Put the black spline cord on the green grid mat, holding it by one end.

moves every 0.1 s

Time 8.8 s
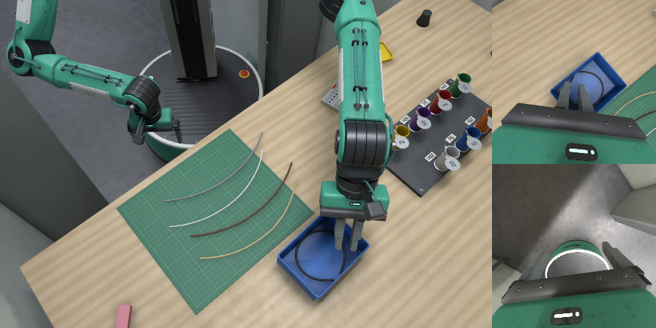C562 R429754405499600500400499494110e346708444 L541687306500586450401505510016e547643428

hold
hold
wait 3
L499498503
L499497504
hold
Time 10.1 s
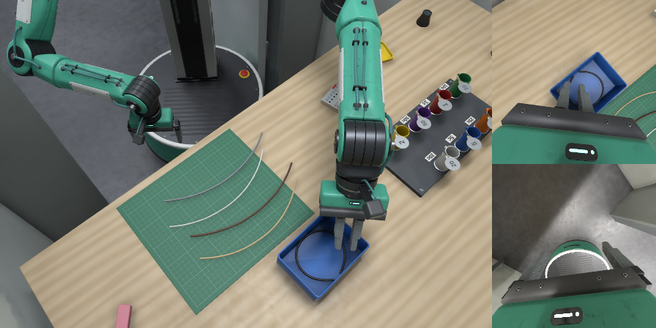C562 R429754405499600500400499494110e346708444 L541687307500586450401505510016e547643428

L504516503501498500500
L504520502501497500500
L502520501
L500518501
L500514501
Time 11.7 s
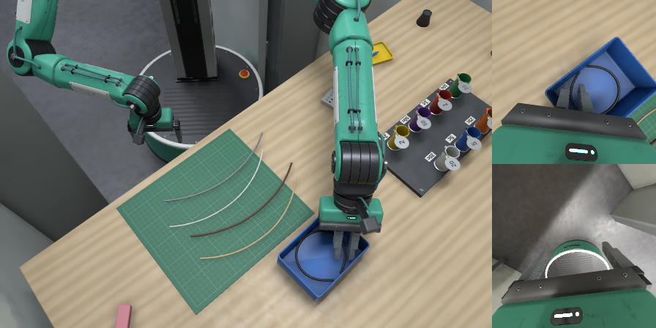C562 R429754405499600500400499494110e346708444 L543703306501587451400505506016e545650428

L500504501
L499499502
L500499502
L500499501
hold
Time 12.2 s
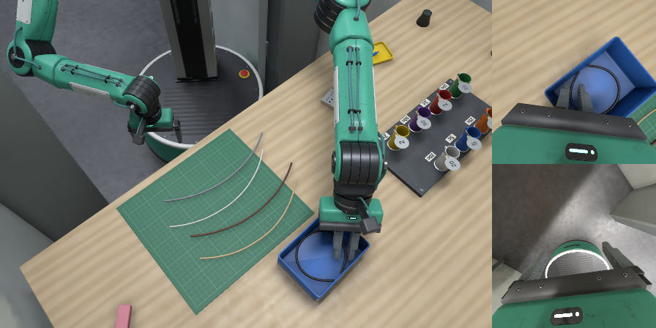C562 R429754405499600500400499494110e346708444 L543703306501587451400505506016e545650428

hold
hold
L499499502499500500484
hold
hold
hold
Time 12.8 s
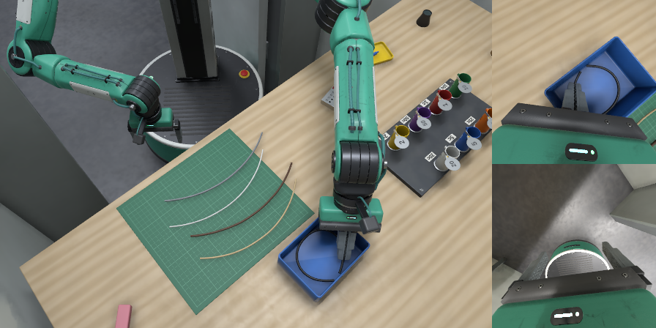C562 R429754405499600500400499494110e346708444 L543703306501587450400505506002e545650428

hold
L499493502
L498486502
L497474501
L495466501
L494456502
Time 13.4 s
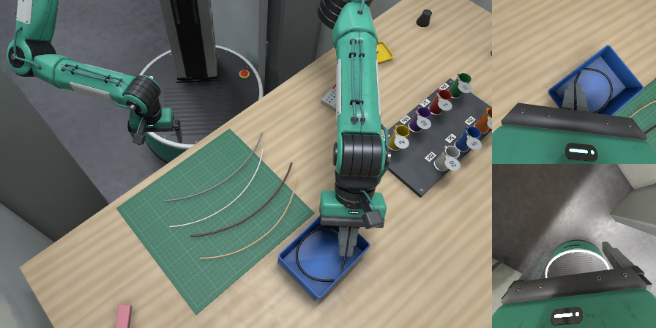C562 R429754405499600500400499494110e346708444 L543695306501587450400505506002e546646428

L493450502
L493445502500501500500
L493444502500503501500e490472494
L490446505500504501500e493473496
L485447510500504501500e498475499
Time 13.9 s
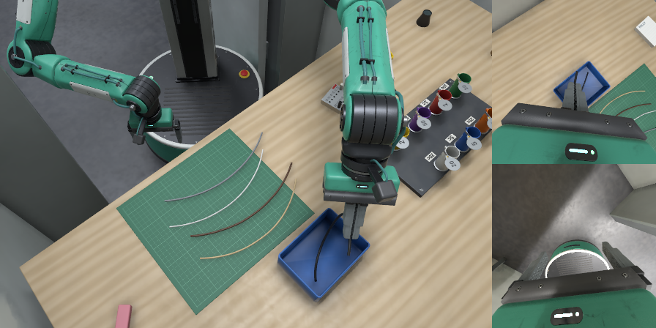C562 R429754405499600500400499494110e346708444 L539668307499587450401504510002e546633428

L480459516500503501500
L476470521500503501500
L478482522500503501500
L481488518
L488494511
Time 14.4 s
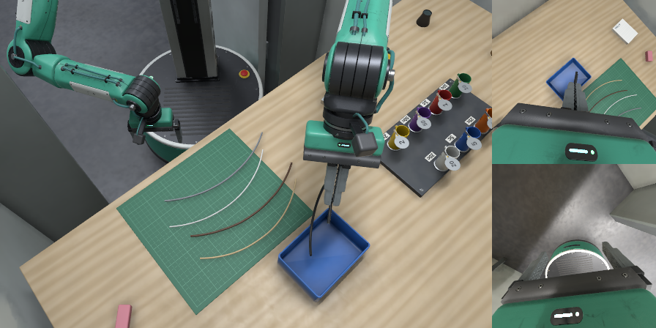C562 R429754405499600500400499494110e346708444 L529654316496586450401503514002e553629432

L494497505501501500500
hold
hold
hold
hold
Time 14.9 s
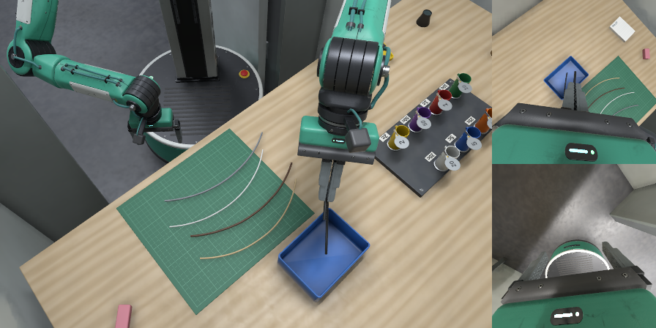C562 R429754405499600500400499494110e346708444 L527653316495587451401503515002e553628432

hold
hold
hold
hold
hold
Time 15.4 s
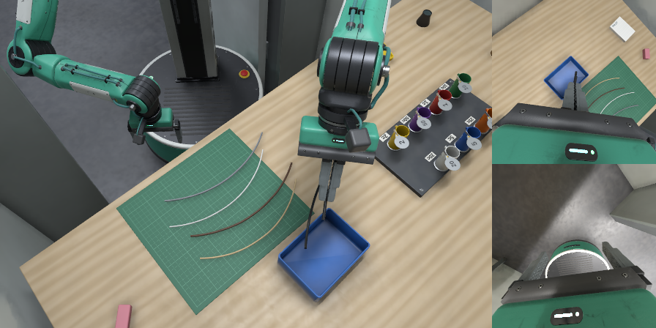C562 R429754405499600500400499494110e346708444 L527653317495587451401503515002e553628432

hold
hold
hold
hold
hold
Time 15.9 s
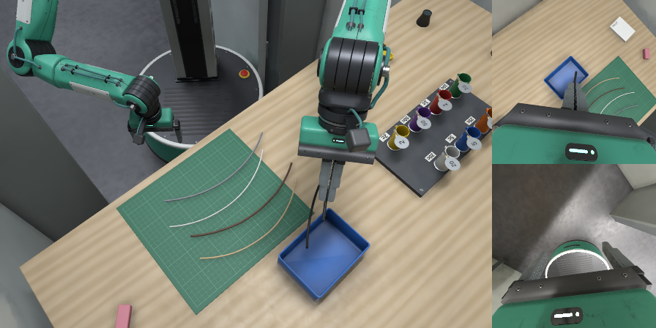C562 R429754405499600500400499494110e346708444 L527653317495587451401503515002e553628432

hold
hold
hold
hold
hold
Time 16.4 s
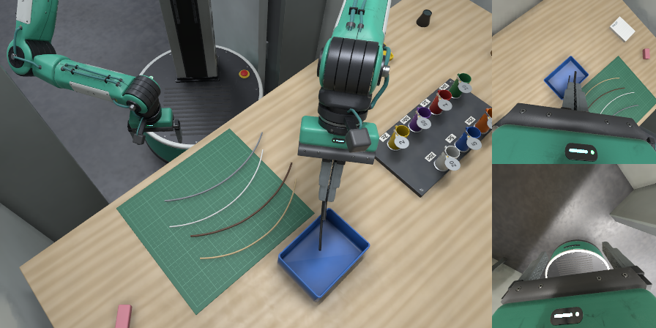C562 R429754405499600500400499494110e346708444 L527653317495587451401503515002e553628432

hold
hold
hold
hold
hold
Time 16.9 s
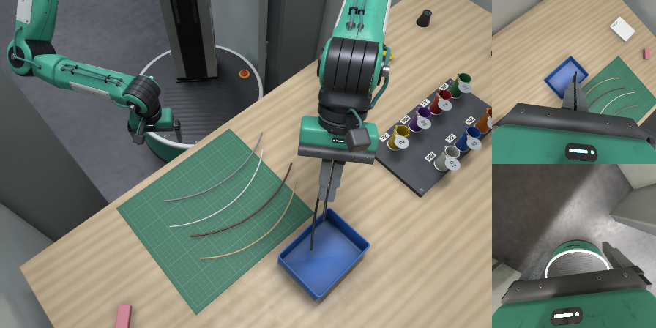C562 R429754405499600500400499494110e346708444 L527653317495587451401503515002e553628432

hold
hold
hold
hold
hold
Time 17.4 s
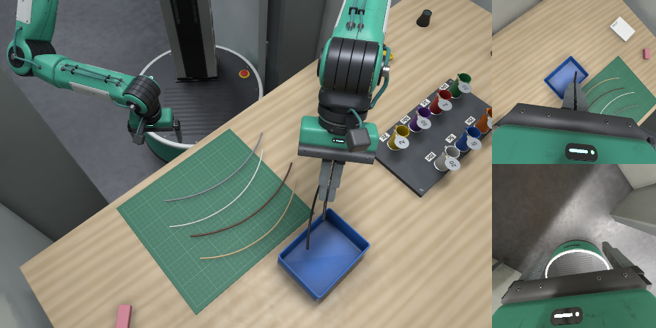C562 R429754405499600500400499494110e346708444 L527653317495587451401503515002e553628432

hold
hold
hold
hold
hold
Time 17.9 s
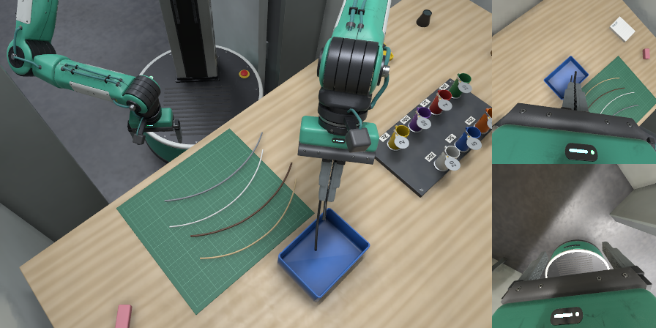C562 R429754405499600500400499494110e346708444 L527653317495587451401503515002e553628432

hold
hold
hold
hold
hold
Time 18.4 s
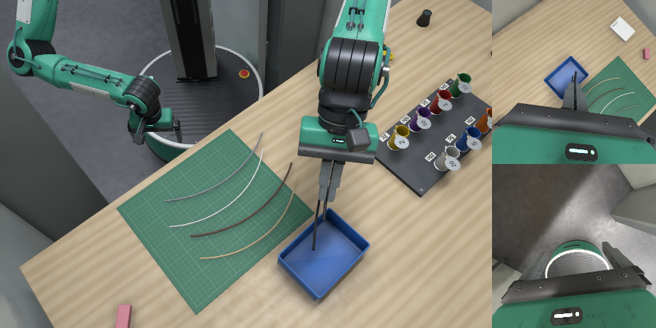C562 R429754405499600500400499494110e346708444 L527653317495587451401503515002e553628432

hold
hold
hold
hold
hold
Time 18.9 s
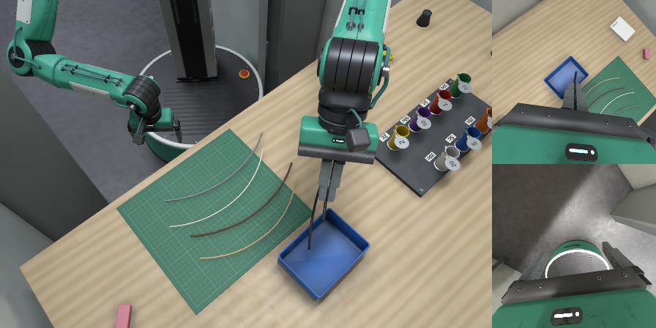C562 R429754405499600500400499494110e346708444 L527653317495587451401503515002e553628432

L494501507
L487503513499501501500
L480506520499502501500
L474508526500503501500e513505508
L468510533501504501500
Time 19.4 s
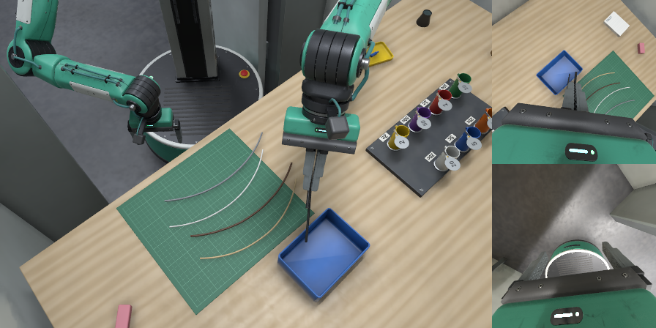C562 R429754405499600500400499494110e346708444 L520656323493586450402502517002e559631436

L464512537501505501500
L462514539501505501500
L463515537500504501500
L467516533501504502500
L470517529501504501500e504508503
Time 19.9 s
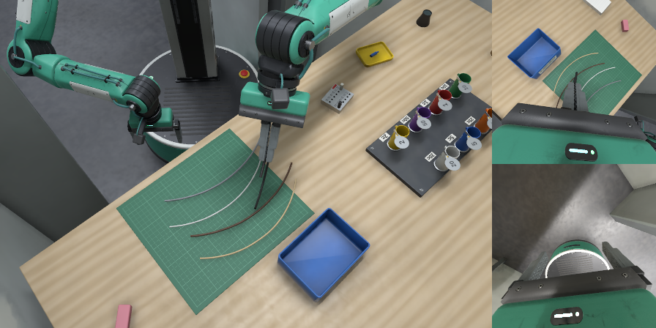C562 R429754405499600500400499494110e346708444 L504663340489586450403501524002e566635441

L472517524e501507501
L472516520500501500500e497505497
L471515516
L469513512
L469514511
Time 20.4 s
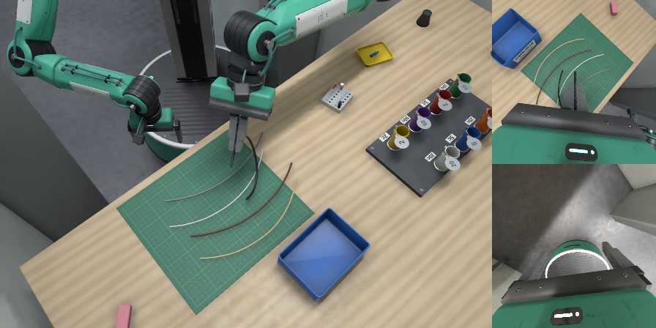C562 R429754405499600500400499494110e346708444 L487672350487586451404500527002e564638439

L469516510500501501500
L473520509
L476523508
L479527507e489511493
L482528506
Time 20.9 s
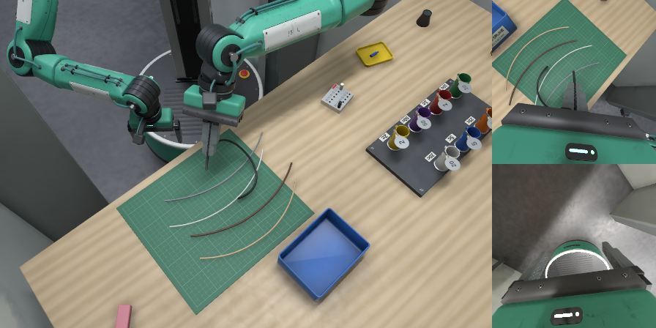C562 R429754405499600500400499494110e346708444 L474684354486586451404500527002e558643435

L486530505
L489531505
L492529504
L495525503
L497519502
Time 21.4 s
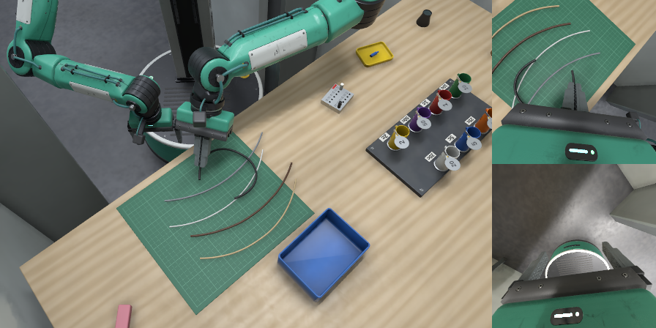C562 R429754405499600500400499494110e346708444 L469699356486586451404500527002e555651434

L498514501
L499507501
L500502501
hold
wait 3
L500499500
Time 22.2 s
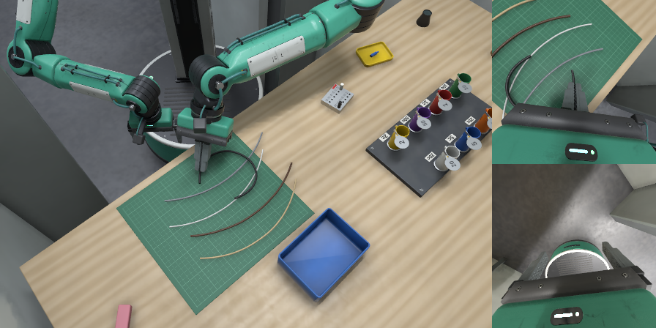C562 R429754405499600500400499494110e346708444 L468703356486586451404500527002e555653434

hold
hold
hold
L500499501500500499520
Le498496498
L500499501500500500500
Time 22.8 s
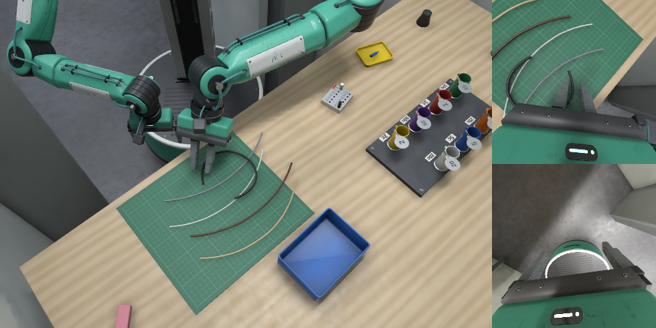C562 R429754405499600500400499494110e346708444 L468703355487586451404500527022e554653434

hold
L499495501
L499488501
L499479501
L500470501
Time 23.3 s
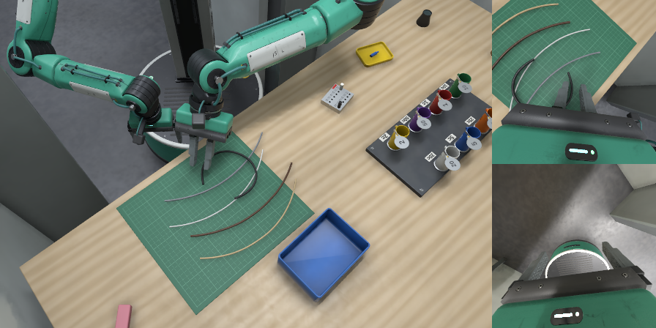C562 R429754405499600500400499494110e346708444 L468698355486586451404500527022e555651434

L500463500
L500460500
L499462501e498481497
L499467501e497483497
L499474501e498488498
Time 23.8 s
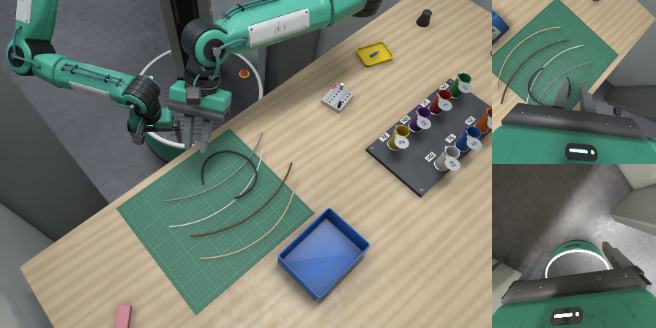C562 R429754405499600500400499494110e346708444 L468681355486586451404500527022e555642433

L500482501e499492499
L500489500
hold
hold
hold
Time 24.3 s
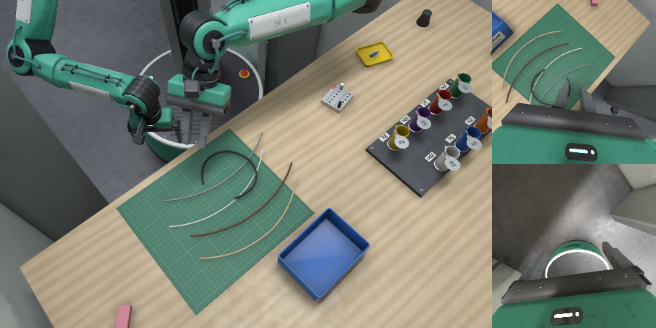C562 R429754405499600500400499494110e346708444 L468676355486586452404500527022e554639432

hold
hold
hold
hold
hold
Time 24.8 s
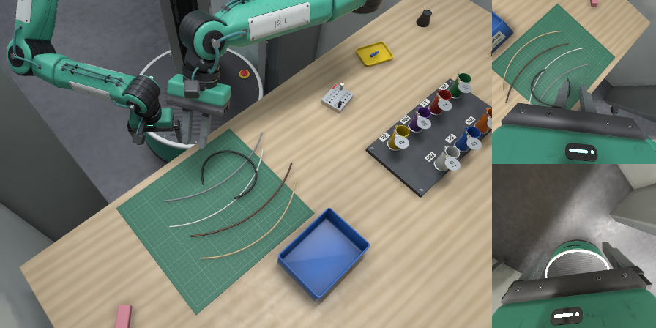C562 R429754405499600500400499494110e346708444 L468676355486586452404500527022e554639432

done
